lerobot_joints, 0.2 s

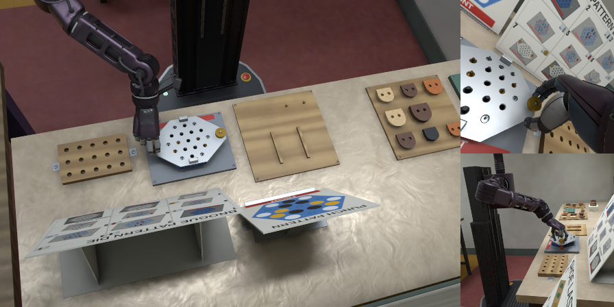R joints 91 78 -115 122 37 -55 79, 443 -313 868, 0 0 -100, 97 -23 0, 36, tips 12 17 104, 20 66 105, 5 65 106, -8 34 55, -18 32 50. Torso joints 645. Base. Camera 964 -362 1908, -38 20 -90, 29 95 9
{"j1.pos": 90.8, "j2.pos": 78.3, "j3.pos": -115.4, "j4.pos": 122.4, "j5.pos": 37.1, "j6.pos": -55.5, "j7.pos": 78.6, "grip.pos": 45, "thumb_x.pos": 12.5, "thumb_y.pos": 16.6, "thumb_z.pos": 104.3, "index_x.pos": 20.4, "index_y.pos": 65.5, "index_z.pos": 105.4, "middle_x.pos": 5.2, "middle_y.pos": 64.9, "middle_z.pos": 106.1, "ring_x.pos": -8.2, "ring_y.pos": 34.4, "ring_z.pos": 55.2, "little_x.pos": -18.1, "little_y.pos": 32.4, "little_z.pos": 49.9, "t1.pos": 644.5, "forward.pos": 0.0, "left.pos": 0.0, "turn_left.pos": 0.0}

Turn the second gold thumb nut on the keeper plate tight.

{"j1.pos": 90.8, "j2.pos": 81.4, "j3.pos": -115.2, "j4.pos": 121.0, "j5.pos": 38.7, "j6.pos": -52.7, "j7.pos": 74.3, "grip.pos": 41, "thumb_x.pos": 12.6, "thumb_y.pos": 15.9, "thumb_z.pos": 104.2, "index_x.pos": 20.4, "index_y.pos": 61.5, "index_z.pos": 105.4, "middle_x.pos": 5.2, "middle_y.pos": 61.9, "middle_z.pos": 105.1, "ring_x.pos": -8.2, "ring_y.pos": 33.3, "ring_z.pos": 55.2, "little_x.pos": -17.9, "little_y.pos": 32.4, "little_z.pos": 49.9, "t1.pos": 644.5, "forward.pos": 0.0, "left.pos": 0.1, "turn_left.pos": 0.0}
